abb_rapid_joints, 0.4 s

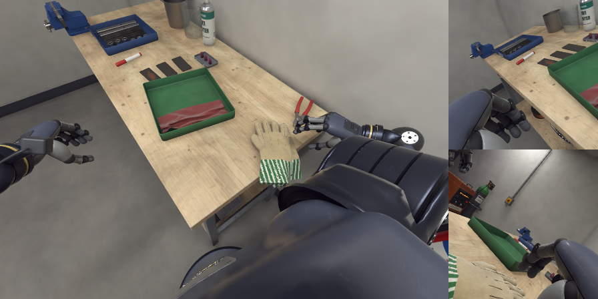R joints -25 11 77 115 108 -94 -65, 240 -454 71, 57 29 -76, 68 35 65, 63, tips 15 8 124, 23 86 125, 6 86 125, -10 40 66, -22 39 60. L joints 101 49 -106 127 -138 47 -90, 510 61 158, 14 -36 -92, -94 25 -24, 36, tips 15 -21 124, 21 -73 126, 4 -73 125, -13 -73 122, -28 -75 109. Torso joints 727. Camera 108 -43 527, 45 -34 -82, -61 -80 0
T_ROB_R: MoveAbsJ [-25.5,10.5,77.0,114.7,108.3,-94.4,-65.2], vmax, fine, tool0;
T_ROB_R: g_MoveTo 63.4;
T_ROB_R: Set_thumb [15.2,7.8,124.2];
T_ROB_R: Set_index [23.5,86.5,125.4];
T_ROB_R: Set_middle [6.1,85.9,124.8];
T_ROB_R: Set_ring [-9.8,40.1,65.9];
T_ROB_R: Set_little [-21.7,39.4,59.6];
T_ROB_L: MoveAbsJ [101.2,49.0,-106.4,126.5,-138.3,46.8,-90.3], vmax, fine, tool0;
T_ROB_L: g_MoveTo 36.5;
T_ROB_L: Set_thumb [15.3,-21.1,124.2];
T_ROB_L: Set_index [21.2,-72.7,125.6];
T_ROB_L: Set_middle [4.0,-72.6,125.3];
T_ROB_L: Set_ring [-13.0,-72.6,122.0];
T_ROB_L: Set_little [-27.7,-75.2,109.0];
Set_torso [726.9];

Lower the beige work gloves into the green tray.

T_ROB_R: MoveAbsJ [-31.9,4.9,72.7,103.9,123.3,-96.3,-83.0], vmax, fine, tool0;
T_ROB_R: g_MoveTo 63.7;
T_ROB_R: Set_thumb [15.3,7.4,124.2];
T_ROB_R: Set_middle [6.1,86.0,124.8];
T_ROB_R: Set_ring [-9.8,40.1,65.2];
T_ROB_R: Set_little [-21.4,39.2,58.8];
T_ROB_L: MoveAbsJ [101.1,49.0,-106.4,126.5,-138.4,46.8,-90.3], vmax, fine, tool0;
T_ROB_L: g_MoveTo 36.4;
T_ROB_L: Set_thumb [15.2,-21.4,124.2];
T_ROB_L: Set_index [20.7,-72.6,126.0];
T_ROB_L: Set_middle [4.1,-73.2,125.3];
T_ROB_L: Set_ring [-13.0,-72.8,122.1];
